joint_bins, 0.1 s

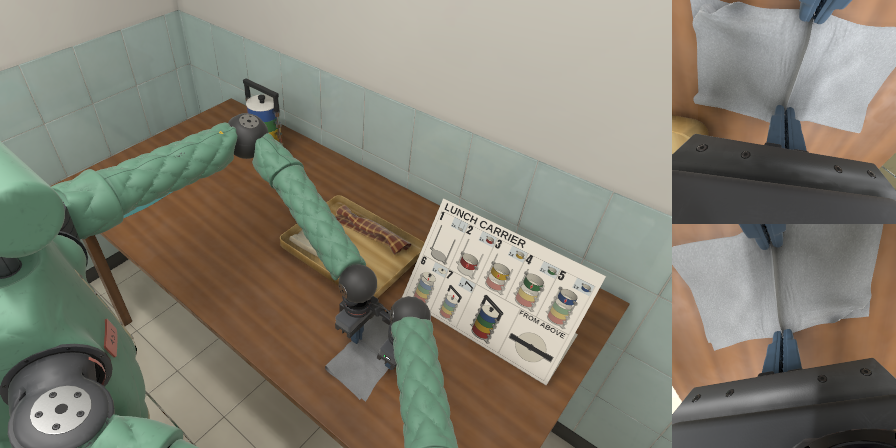R joints 78 46 -93 108 85 -76 -55, 716 -156 803, -7 14 -99, 89 45 0, 2. L joints 89 23 -107 106 82 -74 17, 676 -51 804, 1 1 -100, -93 -37 -1, 2. Torso joints 638. Base. Camera 275 -745 1931, 33 66 -68, 89 -45 -1

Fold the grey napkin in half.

129 128 129 129 128 127 129 9 129 128 129 129 129 127 128 9 128 128 128 128
